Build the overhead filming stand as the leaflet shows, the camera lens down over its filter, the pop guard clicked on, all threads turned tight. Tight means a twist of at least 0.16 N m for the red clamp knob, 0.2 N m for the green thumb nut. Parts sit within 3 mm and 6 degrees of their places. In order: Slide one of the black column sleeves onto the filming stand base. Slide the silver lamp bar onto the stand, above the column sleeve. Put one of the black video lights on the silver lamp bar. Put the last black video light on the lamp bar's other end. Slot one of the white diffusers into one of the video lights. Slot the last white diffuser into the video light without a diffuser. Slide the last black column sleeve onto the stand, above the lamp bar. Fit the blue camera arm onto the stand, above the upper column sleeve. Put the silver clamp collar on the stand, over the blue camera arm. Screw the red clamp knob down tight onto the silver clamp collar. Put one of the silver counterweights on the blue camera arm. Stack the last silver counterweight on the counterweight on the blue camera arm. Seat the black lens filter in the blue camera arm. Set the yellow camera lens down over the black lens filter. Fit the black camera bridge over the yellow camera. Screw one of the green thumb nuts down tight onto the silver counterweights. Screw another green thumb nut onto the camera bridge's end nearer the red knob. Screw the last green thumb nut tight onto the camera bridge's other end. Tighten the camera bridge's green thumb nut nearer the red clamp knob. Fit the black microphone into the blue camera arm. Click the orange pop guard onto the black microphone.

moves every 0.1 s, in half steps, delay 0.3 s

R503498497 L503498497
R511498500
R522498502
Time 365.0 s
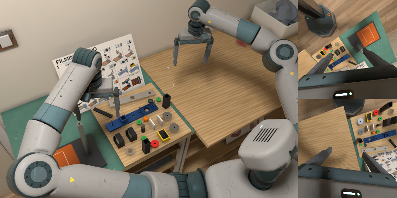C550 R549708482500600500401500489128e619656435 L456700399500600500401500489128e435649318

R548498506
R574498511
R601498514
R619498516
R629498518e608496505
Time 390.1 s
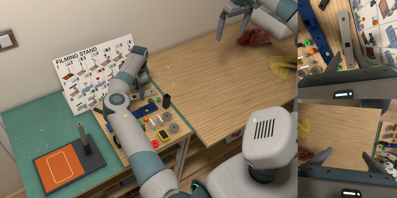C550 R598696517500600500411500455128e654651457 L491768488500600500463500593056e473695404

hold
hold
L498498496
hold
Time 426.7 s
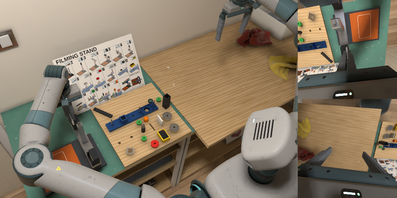C550 R598696517500600500411500455128e654651457 L419739424500600500414500448005e421677338

L501498497500500500513
hold
hold
hold
hold
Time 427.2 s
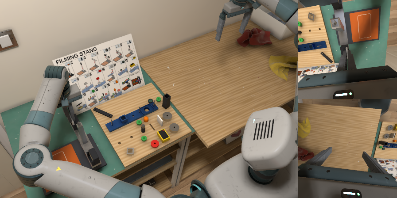C550 R598696517500600500410500455128e654651457 L419739423500600500414500448018e421677338

hold
L502486499
L504472498
L516450502e509474511
L535440505
L568456513
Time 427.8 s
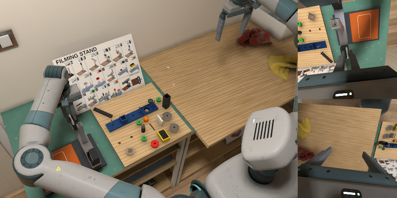C550 R598696517500600500411500455128e654651457 L419738423500600500414500448018e422677338

L599486520500500500504
L617512525
L622526528e515500548
L624532527e520496553
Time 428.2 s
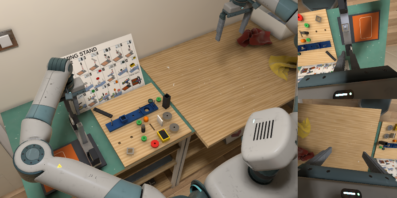C550 R598695517500600500410500455128e654651457 L429731425500600500414500448019e423672340

L623534525
L623534525
L623536525
L621538526
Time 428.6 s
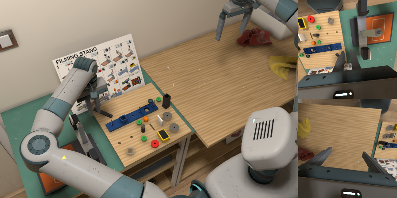C550 R598696517500600500411500455128e654651457 L450736430499600500415500448022e426672348

L621538526e538506575
L621540526
L621540526
L620542524
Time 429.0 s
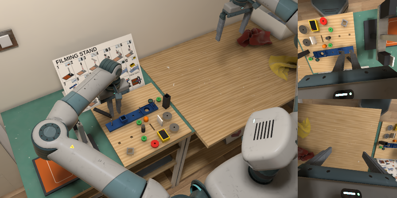C550 R598696517500600500411500455128e654651457 L471743435500600500415500448022e431673359

L620542524
L618542525e560516581
L617542525
L609542522
